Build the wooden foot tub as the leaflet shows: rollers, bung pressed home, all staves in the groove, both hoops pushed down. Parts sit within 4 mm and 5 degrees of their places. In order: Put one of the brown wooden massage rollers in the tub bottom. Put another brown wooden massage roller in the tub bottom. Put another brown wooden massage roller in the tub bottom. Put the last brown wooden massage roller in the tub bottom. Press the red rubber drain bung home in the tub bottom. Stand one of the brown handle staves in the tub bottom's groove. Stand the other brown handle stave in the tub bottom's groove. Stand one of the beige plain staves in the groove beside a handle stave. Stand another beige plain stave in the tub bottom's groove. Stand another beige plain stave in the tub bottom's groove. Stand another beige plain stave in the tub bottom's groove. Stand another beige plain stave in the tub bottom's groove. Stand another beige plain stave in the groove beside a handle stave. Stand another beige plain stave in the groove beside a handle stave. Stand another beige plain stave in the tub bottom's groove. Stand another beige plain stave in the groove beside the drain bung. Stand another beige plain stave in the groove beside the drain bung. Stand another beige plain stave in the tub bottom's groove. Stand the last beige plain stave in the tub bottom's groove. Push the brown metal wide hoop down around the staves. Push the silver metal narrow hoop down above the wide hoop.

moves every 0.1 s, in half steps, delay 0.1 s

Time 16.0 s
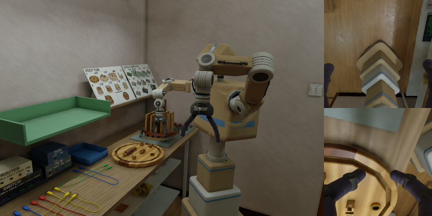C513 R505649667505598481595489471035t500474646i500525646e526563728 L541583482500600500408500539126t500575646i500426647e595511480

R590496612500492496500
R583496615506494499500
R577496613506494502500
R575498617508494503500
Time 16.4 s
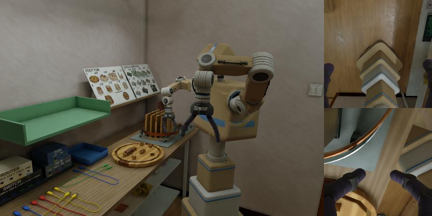C513 R521649688508598482596488475035t500474646i500525646e547561738 L541583482500600500408500539126t500575646i500426647e595511480

R572498622511494505500e627462505
R567498621513496509500e620460491
R565498625513496509500e613468482
R563500621513498509500
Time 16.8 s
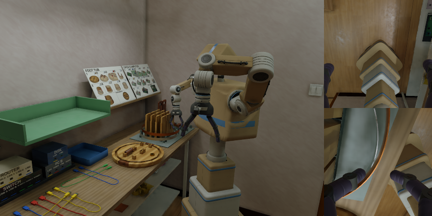C513 R537649716503599489597494478035t500474646i500525646e581553739 L541583482500600500408500539126t500575646i500426647e595512480

R560502622512502510500
R555504626512506510500
R553504629512510510500e552500479
R545508631511518512500
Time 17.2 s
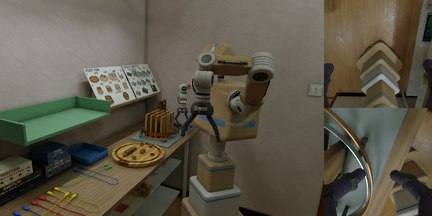C513 R549650743497600497597502476035t500474646i500525646e596550733 L541583482500600500408500539126t500575646i500426647e595512480

R537512631510524514500
R529516628510528514500
R522520621509530513500
R511532590508522510500
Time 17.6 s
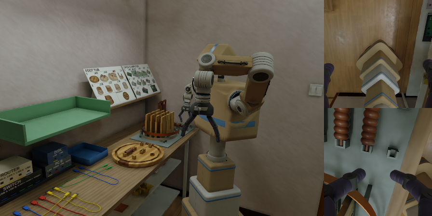C513 R556653770488599504590513459035t500474646i500525646e596555734 L541583482500600500408500539126t500575646i500426647e595512480

R500542555506514506500
R496528521
R497508505
hold
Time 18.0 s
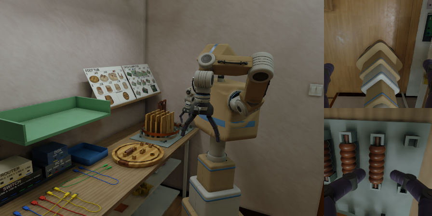C513 R557660780485599507586517452035t500474646i500525646e592560736 L541583482500600500408500539126t500575646i500426647e595512480

R498498499
R498498499
hold
hold
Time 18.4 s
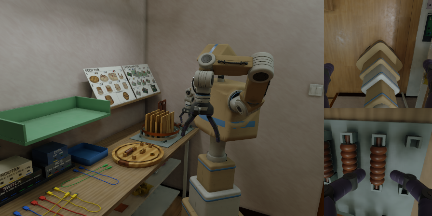C513 R557660780485599508586517452035t500474646i500525646e592560736 L541583482500600500408500539126t500575646i500426647e595512480

R499506497
R498516499e496520502
R497528501
R494536501
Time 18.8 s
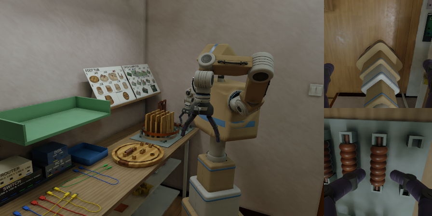C513 R556662780485599508586517452035t500474646i500525646e591563736 L541583482500600500408500539126t500575646i500426647e595512480

R496530502
R497522501
R500510500
hold
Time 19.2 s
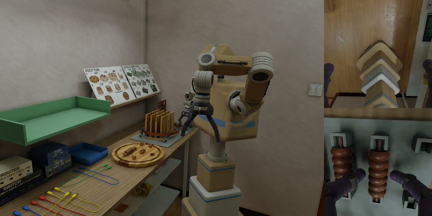C513 R555669781485599508586517452035t500474646i500525646e589567737 L541583482500600500408500539126t500575646i500426647e595512480

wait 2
R501498498
Rt500505500i500496500
hold
Rt500505500
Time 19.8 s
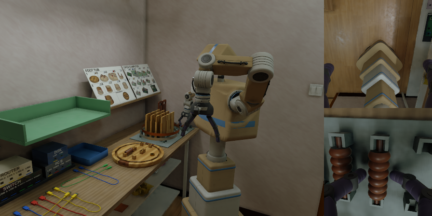C513 R555669781485599508586517452031t500476646i500524646e589567737 L541583482500600500408500539126t500575646i500426647e595512480

Rt500505500i500496500
Rt500505500
Rt500502499i500496499
Rt500507497i500487496
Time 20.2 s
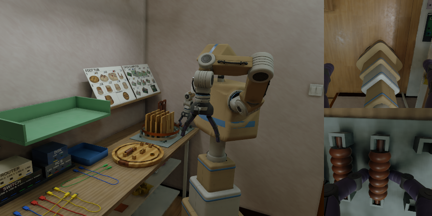C513 R555669781485599508586517452025t500480646i500522647e589567737 L541583482500600500408500539126t500575646i500426647e595512480

Rt500513494i500479492
R502478497t500514494i500479491
R502446494t500515495i500478492
R504424479499488497500
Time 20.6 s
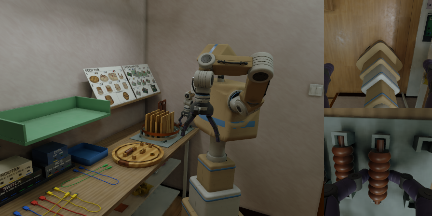C513 R555665781485599508586517452022t500481645i500520646e590564736 L541583482500600500408500539126t500575646i500426647e595512480

R504418450497472493500i500479492
R500424419493458488500e522434488
R495430397493450486500e519440486
R483444385491456487500
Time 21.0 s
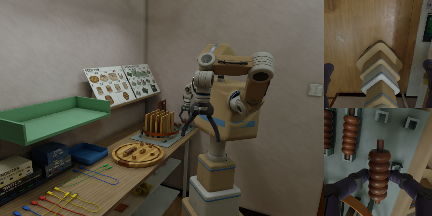C513 R555649766491600502597509476022t500481646i500520646e596550734 L541583482500600500408500539126t500575646i500426647e595511480

R472462377490468486500
R461476373490482486500
R452488372490492489500
R448496374489498491500e448514521
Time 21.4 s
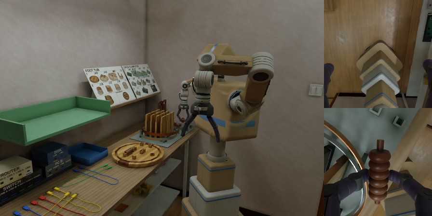C513 R547643740500600497600500491022t500481646i500520646e592544734 L541583482500600500408500539126t500575646i500426647e595511480

R447502376489502491500e431524527
R444506376491506492500e407528526
R440508376491510492500e394534525
R439510380491512492500
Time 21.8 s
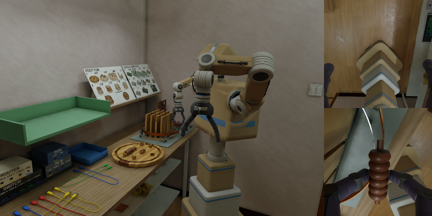C513 R535645714506599491599493487022t500481646i500520646e574550740 L541583482500600500408500539126t500575646i500426647e595511480

R440510383492512495500
R438512382493514496500
R435510387495514497500
R429510388494514498500
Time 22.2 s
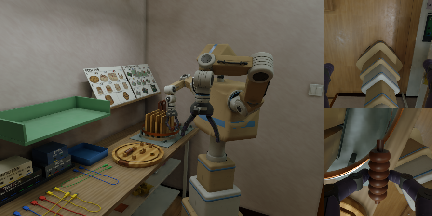C513 R523648693509599487597489480022t500481646i500520646e553557739 L541583482500600500408500539126t500575646i500426647e595511480

R424508392494514501500
R418508395498514503500
R413506402503514507500e389530424
R407504412506514509500e394510410
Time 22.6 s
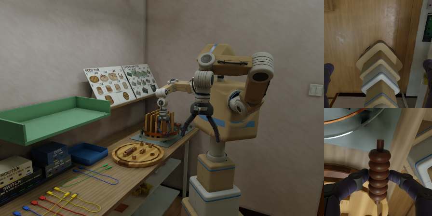C513 R506650671507598484595489470022t500481646i500520646e527566729 L541583482500600500408500539126t500575646i500426647e595511480

R395502419511514512500e398492399
R388500433515514517500e408468391
R381498445520514520500e421460385
R382498458522512521500e437474386
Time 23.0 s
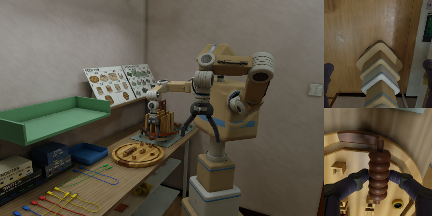C513 R480651654496600495591502459022t500481646i500520646e502562703 L541583482500600500408500539126t500575646i500426647e595512480

R397502465520510520500e455490395
R421518475518506516500e471508415
R455540488510504511500
R482544498
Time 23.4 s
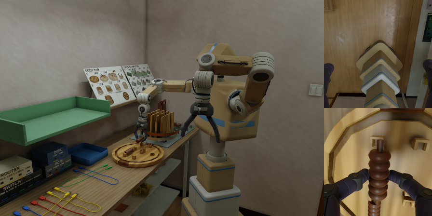C513 R463655648486599507588516455022t500481646i500520646e495563685 L541583481500600500408500539126t500575646i500426647e596511479

R496524502502500504500
R502504504
hold
hold
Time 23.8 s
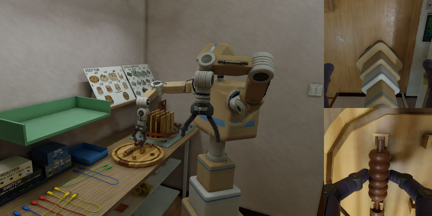C513 R462658648484598508588518455022t500481646i500520646e495565684 L541583481500600500408500539126t500575646i500426647e596511479

hold
hold
R504498505
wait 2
R503498502
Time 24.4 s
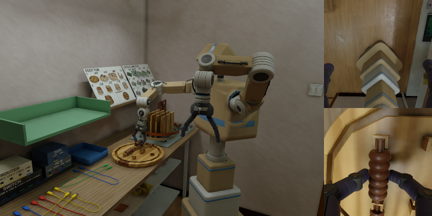C513 R462659648484598508588518455022t500481646i500520646e495565685 L541583481500600500408500539126t500575646i500426647e595511479

hold
hold
R500502500
R499510502501498498500
R499514502
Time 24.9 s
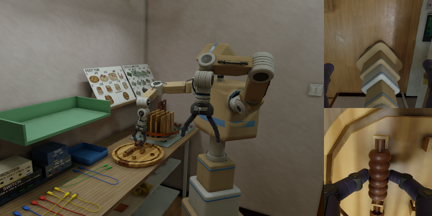C513 R462660648485598508588517456022t500481646i500520646e495566684 L541583481500600500408500539126t500575646i500426647e595511479

R501514503
R502512501
R502510501
hold
